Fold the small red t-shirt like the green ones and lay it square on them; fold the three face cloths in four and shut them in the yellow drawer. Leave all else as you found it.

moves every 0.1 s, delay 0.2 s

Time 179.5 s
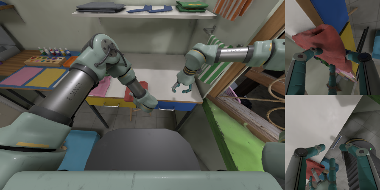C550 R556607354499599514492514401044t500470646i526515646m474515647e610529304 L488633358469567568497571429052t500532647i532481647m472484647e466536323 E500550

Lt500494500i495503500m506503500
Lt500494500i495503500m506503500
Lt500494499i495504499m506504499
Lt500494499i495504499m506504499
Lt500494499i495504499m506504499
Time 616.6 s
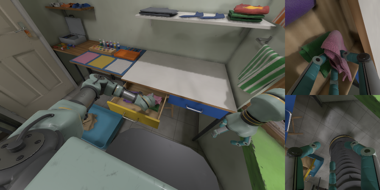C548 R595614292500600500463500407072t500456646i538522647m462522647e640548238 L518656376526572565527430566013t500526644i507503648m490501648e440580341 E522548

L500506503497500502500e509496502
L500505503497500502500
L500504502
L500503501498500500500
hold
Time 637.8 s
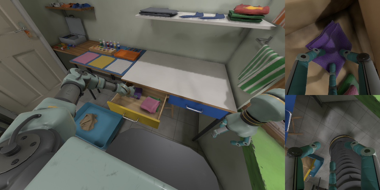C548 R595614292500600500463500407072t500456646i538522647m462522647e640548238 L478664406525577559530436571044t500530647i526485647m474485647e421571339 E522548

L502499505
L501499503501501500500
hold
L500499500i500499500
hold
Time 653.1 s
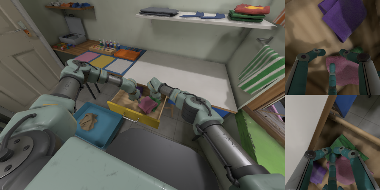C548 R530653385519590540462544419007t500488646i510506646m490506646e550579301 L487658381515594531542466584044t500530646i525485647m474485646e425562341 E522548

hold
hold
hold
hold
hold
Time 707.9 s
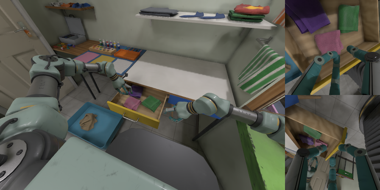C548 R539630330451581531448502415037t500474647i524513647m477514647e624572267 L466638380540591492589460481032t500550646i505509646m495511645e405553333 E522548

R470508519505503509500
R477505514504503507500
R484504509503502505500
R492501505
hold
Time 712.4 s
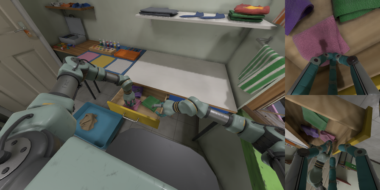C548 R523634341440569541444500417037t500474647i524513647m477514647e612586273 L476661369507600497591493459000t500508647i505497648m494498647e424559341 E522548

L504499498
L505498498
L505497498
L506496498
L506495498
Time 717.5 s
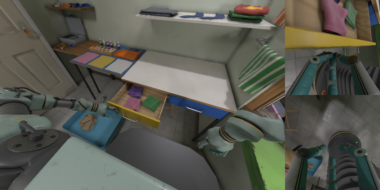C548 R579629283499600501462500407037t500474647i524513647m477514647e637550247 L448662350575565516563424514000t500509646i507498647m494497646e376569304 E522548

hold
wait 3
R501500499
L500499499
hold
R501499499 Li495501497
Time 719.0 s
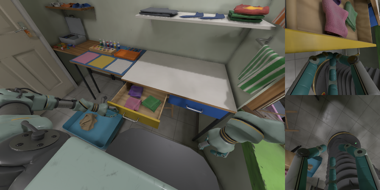C548 R580629283500600501462500407037t500474647i524513647m477514647e638551247 L448662352575564518562423515000t500509646i507498647m494497646e377570305 E522548

L511499527502495498500m505503497
L511499527501495498500t500491495i490508492m514507491
L510499527501495498500t500484491i481513485m522512484
L510499527501495499500t500481489i477514482m525514481
L509499527502495499500
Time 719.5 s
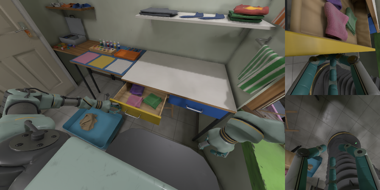C548 R580629283500600501462500407037t500474647i524513647m477514647e638551247 L452662361575562523559421518000t500508646i505497646m493498646e380574309 E522548

L510498527502495499500i477514482m525513482
L509498527502495498500
L510498527501495498500
L510498527501494498500i476515482m525514481
L510498528502494499500
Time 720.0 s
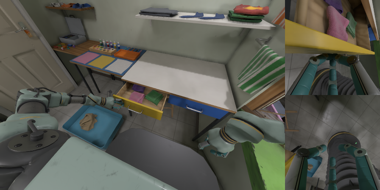C548 R580629283500600501462500407037t500474647i524513647m477514647e638551247 L457662372575559529556420521000t500506645i504496646m494497646e385578313 E522548

L509498528502494499500t500482490m526514481
L509498528502494499500i476515481
L509498527501494498500
L509498527501494498500t500485491i479513484m522512484
L509498527502495498500t500492495i486508491m514508490
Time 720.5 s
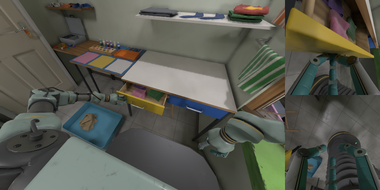C548 R580629283500600501462500407037t500474647i524513647m477514647e638551247 L461662383574557535552418524000t500506646i504496647m494497647e391582317 E522548

L509497527502495499500t500499499i495503497m506504497
L510497527502494499500t500500499i496503498m505503497
L510497528502494499500t500497497i492505495m508505494e521505513
L509497528502494498500t500490493i483510488m517511487
L509496528502494498500t500484489i476514480m524515480
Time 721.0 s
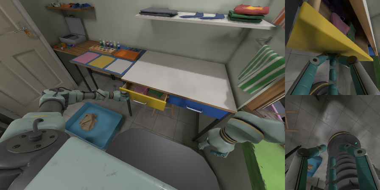C548 R580629283500600501462500407037t500474647i524513647m477514647e638551247 L466663394573555541548416527000t500507646i505496647m493497647e398586321 E522548

L509497527501494498500m524514481
L509497527501494499500i478513481m523513481
L509497527501495499500t500492495i485509489m517509488
L508497524502495499500t500499499i493504496m508504495
L507497521502495499500t500505502i502498501m499499501
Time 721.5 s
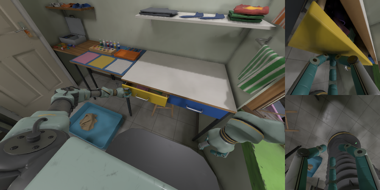C548 R580629283500600501462500407037t500474647i524513647m477514647e638551247 L470663406571552548543415529000t500505644i504496646m493497646e407589326 E522548

L505497516501496499500t500506502
L504497513501497499500
Li500501501m502501500
Lt500504503i500502500
Lt500506503i499503500m501500499
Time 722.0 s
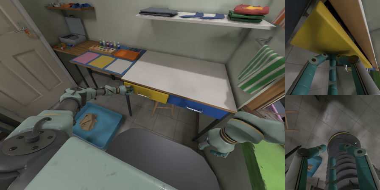C548 R580629283500600501462500407037t500474647i524513647m477514647e638551247 L473663413569550552540414531001t500507643i506493647m491496647e414591328 E522548

Lt500501500i493506495m510505494
Lt500494496i484512487m519511486
Lt500488493i478515481m525514481
L500497503
L501497504
L501497505
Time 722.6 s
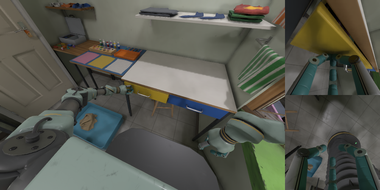C548 R580629283500600501462500407037t500474647i524513647m477514647e638551247 L473663414569550553540413530000t500506642i504496645m493498646e415592328 E522548

L502497507t500489494i479515483m525512482
L502497508
L503497508
L502497507
L502498506
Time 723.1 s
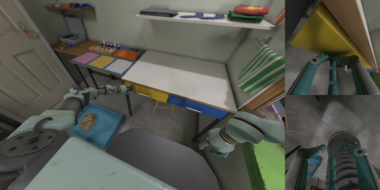C548 R580629283500600501462500407037t500474647i524513647m477514647e638551247 L474662416569550553540413530000t500505642i503495645m493498646e417592330 E522548

L501498505
L501497504
hold
hold
hold
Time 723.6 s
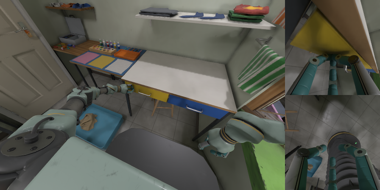C548 R580629283500600501462500407037t500474647i524513647m477514647e638551247 L475662418569550553540413530000t500505642i503496645m493498646e421593331 E522548

L500498502
L500498503
hold
L501497504
L501497505
hold
L501498506
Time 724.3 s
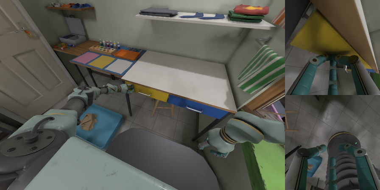C548 R580629283500600501462500407037t500474647i524513647m477514647e638551247 L475662419569550553540413530000t500505642i503495645m493498646e421593331 E522548

hold
hold
hold
R500503500 L498498496500502501500t500490495i480515484m524512482
R500507500e498502505 L495498486499506503500t500497498i489510490m516507488
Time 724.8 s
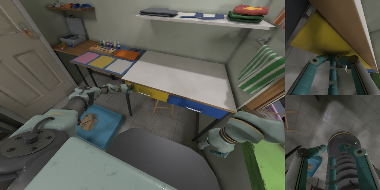C548 R580629283500600501462500407037t500474647i524513647m477514647e638551248 L475662419569550552540413530000t500504642i503495645m493498646e422593332 E522548

R500513500 L493498474497510505500t500511502i506500498m498497497
R499516499 L491499466496513507500t500518503i518492501m485490500
R499519497 L493499464495514510500t500519504i518491502m484489501
R499520498 L496501466495513512500
R500522499 L499504468495513514500
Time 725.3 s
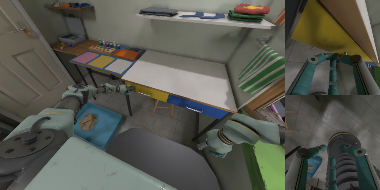C548 R580634282500600500462500407037t500474647i524513647m477514647e637552247 L473663411571555544547417528006t500514644i508495644m491496644e415588330 E522548

R501523500 L500507468495513514500i503498500e502474511
R501526499 L501510467495513515500e507476512
R500528499 L502513466495512515500e511478512
R500530498 L504516465495512514500
R500531499 L505518465494511514500
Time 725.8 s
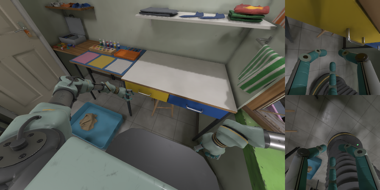C548 R580644283500600500462500407037t500474647i524513647m477514647e636559249 L472666396565572524569431522037t500526647i523487647m477487647e411576333 E522548

R500532499 L505520465494506514500
R500532499 L506520467494500514500e523489512
R500528499 L504518472496495512500e521491510
R500522499 L504515478497494510500e524493510
R500517499 L503512481497494508500e524494509
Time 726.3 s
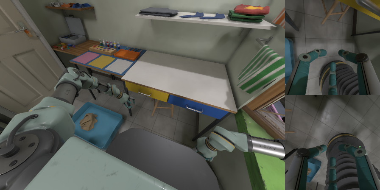C548 R580659283500600500462500407037t500474647i524513647m477514647e634569250 L473676380549586510584450518037t500527647i523487647m477487647e418569338 E522548

R500516499 L503511482497494507500e519497506
R500514499 L501509483498494507500e514499504
R500512499 L501506485498494506500e508502502
R500510499 L502504486498495505500e506501501
R500509499 L500504486498495506500e503503500
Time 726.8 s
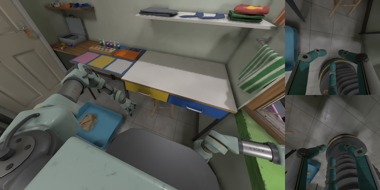C548 R580669282500600500462500407037t500474647i524513647m477514647e632575250 L474683371536593510588462528037t500527647i523487647m477487647e426566341 E522548

R499509500 L500504485498495506500e503504500
R499513499 L501506482498493507500e504507500
R500519499 L502510475497491510500e505512499
R500525499 L504514470496488511500e502520496
R500529499 L504516467496486509500e496529492
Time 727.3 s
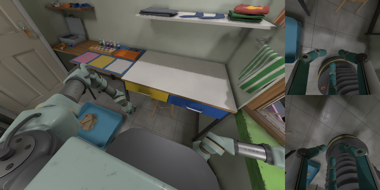C548 R580674283500600500462500407037t500474647i524513647m477514647e631578251 L474685365527596509589472537037t500527647i523487647m477487647e428567342 E522548

R500532500 L504520466497483507500e492535488
R500534499 L504523464497482505500e494539486
R500535499 L505526464497481504500e500538486
R500536499 L506527465497482503500e506534488
R500536499 L506528466497482503500
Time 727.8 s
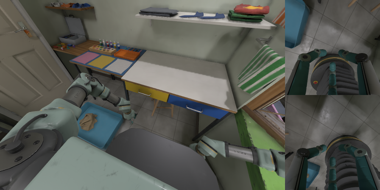C548 R580688283500600500462500407037t500474647i524513647m477514647e628587251 L476694350512599508580486558037t500527647i523487647m477487647e426580338 E522548

R500537499e485522504 L505529467497481503500
R500536499 L505529467496481503500
R500536499 L505530468496481503500
R500534499 L505528471497482503500
R500530499 L504525474497484503500
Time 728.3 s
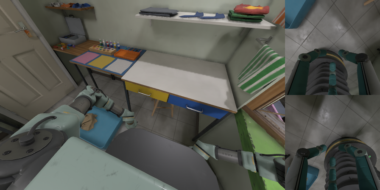C548 R580705283500600500462500407037t500474647i524513647m477514647e621597252 L478708335505600504560494580037t500527647i523487647m477487647e430595332 E522548

R500524499 L503519479498488502500
R500517499 L502514484498491501500
R500510500 L502508490
R499504500 L501503495500497500500
L500500498
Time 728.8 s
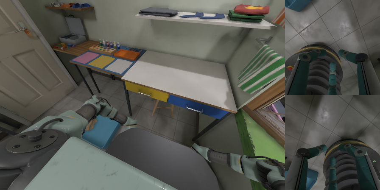C548 R580718282500600500462500407037t500474647i524513647m477514647e615606252 L480718325500600501541499591037t500527647i523487647m477487647e434606326 E522548

hold
hold
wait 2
L499499501
hold
hold
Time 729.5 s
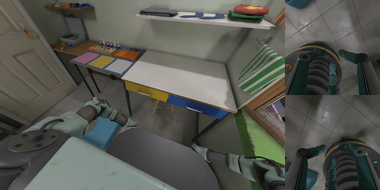C548 R580720282500600501462500407037t500474647i524513647m477514647e614607252 L480720323500600500538500593037t500527647i523487647m477487647e434607325 E522548

hold
hold
B496505500
B490514500
R499498499 B482525500
B475534500
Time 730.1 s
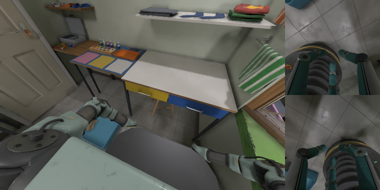C548 R579720282499600500462500407037t500474647i524513647m477514647e613607252 L479720323500600500538500593037t500527647i523487647m477487647e433607325 E522548

B469542500
B466548499
B463552499
B461554500
B460554500
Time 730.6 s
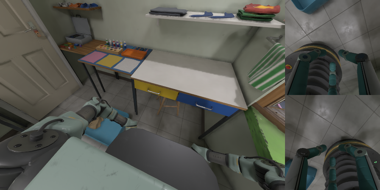C548 R580720282500600501462500407037t500474647i524513647m477514647e617607253 L480720323500600500538500593037t500527647i523487647m477487647e437607326 E522548

B462552500
B465548500
B470542500
B475534499
B482525499
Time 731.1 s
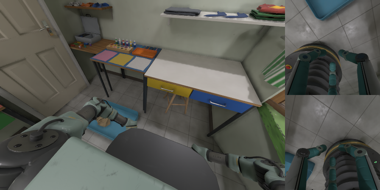C548 R581720283500600501462501407037t500474647i524513647m477514647e618607253 L481720324501600500538500593037t500527647i523487647m477487647e438607326 E522548

B489515500
B496507500
B500505500
B501510500
B500518501
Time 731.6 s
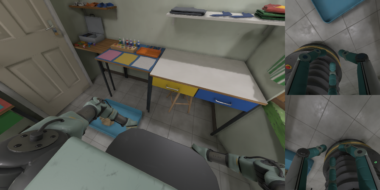C548 R581720283500600501462500407037t500474647i524513647m477514647e615607252 L481720324500600500538500593037t500527647i523487647m477487647e435607325 E522548

L497499499 B500526500
B500533500
B500539500
B500545501
B500551501
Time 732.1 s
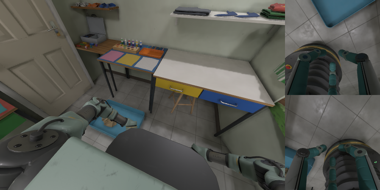C548 R580720283500600501462500407037t500474647i524513647m477514647e616607251 L480720323500600500538500593037t500527647i523487647m477487647e436607325 E522548

B500556501
B500560500
B501564500
B501568501
B500571501
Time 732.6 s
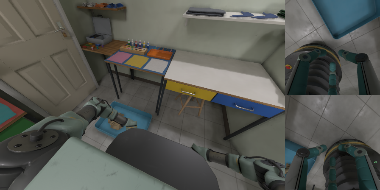C548 R580720283500600501462500407037t500474647i524513647m477514647e617607251 L480720323500600500538500593037t500527647i523487647m477487647e437607324 E522548

B500573501
B500575500
B501575501
B500575501
B500575501
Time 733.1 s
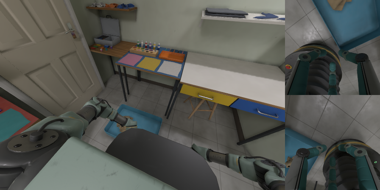C548 R580720282500600501462500407037t500474647i524513647m477514647e618607250 L480720323500600500538500593037t500527647i523487647m477487647e438607324 E522548

B500574500
B501572501
B501569501
B500565501
B500561500
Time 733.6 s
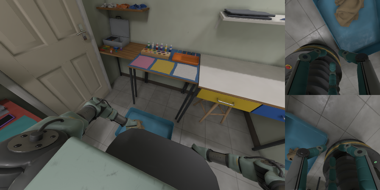C548 R581720282500600501462500407037t500474647i524513647m477514647e618607250 L480720323500600500538500593037t500527647i523487647m477487647e438607324 E522548

B500557500
B501552500
B500547501
B500541501
B500534500
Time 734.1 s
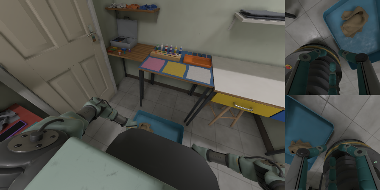C548 R581720282500600500462500407037t500474647i524513647m477514647e617607251 L480720323501600500538500593037t500527647i523487647m477487647e437607324 E522548

B500527500
B500520500
B500513500
B500506500
hold
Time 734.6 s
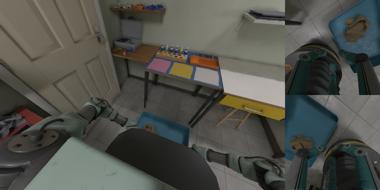C548 R581720282500600500462500407037t500474647i524513647m477514647e615607251 L481720323501600500538500593037t500527647i523487647m477487647e436607324 E522548

hold
hold
hold
hold
hold
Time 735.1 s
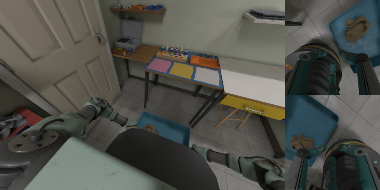C548 R580720282500600501462500407037t500474647i524513647m477514647e614607252 L480720323500600500538500593037t500527647i523487647m477487647e434607325 E522548

R500502499e499503501 L500502499e501503500
R500507499e499508501 L500506499e501508500
R500512499e499514501 L500512499e501514500
R500516499e500519501 L500516500e501518501
R500520500e500523501 L500521500e501522500
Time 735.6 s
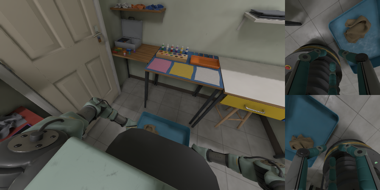C548 R580720282500600501462500407037t500474647i524513647m477514647e614606252 L480720323500600500538500593037t500527647i523487647m477487647e434607325 E522548

R500525500e498526501 L500525500e502526499
R500528500e496528501 L500528499e503528498
R500527499e497527501 L500527499e503527498
R499525499e498526501 L500524499e502525499
R499523499e499525501 L500522500e501524500
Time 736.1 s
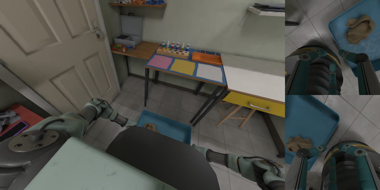C548 R581721283500600501462500407037t500474647i524513647m477514647e613606252 L480721323500600500538500593037t500527647i523487647m477487647e435607324 E522548

R499523499e499525501 L500523500e501524500
R500522499e500524501 L500522500e501524501
R500523499e500525501 L500523499e501525500
R500523500e499525500 L500523499e501525500
R500523500e499525500 L499524500e501525500
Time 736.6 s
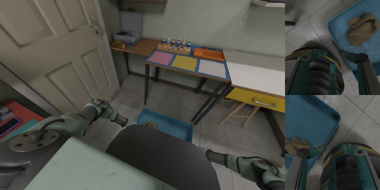C548 R580722282500600500462500407037t500474647i524513647m477514647e613608252 L480722323500600500538500593037t500527647i523487647m477487647e435609324 E522548

R500522500e500524501 L500522500e501524500
R500524499e499525501 L500523499e501525500
R500523499e499525501 L500523499e500525500
R499522499e500525501 L500523499e500524500
R499523500e500525501 L500523500e501525500
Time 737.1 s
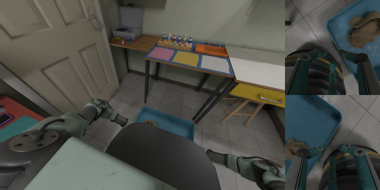C548 R581722282500600501462500407037t500474647i524513647m477514647e613607252 L480722323500600500538500593037t500527647i523487647m477487647e435607324 E522548

R500524500e499526501 L500524500e501525500
R500525500e499526501 L499525500e501526500
R500524500e499526501 L500524499e501526500
R500523500e500525501 L500523499e500525500
R500524500e499525500 L500523500e501525500
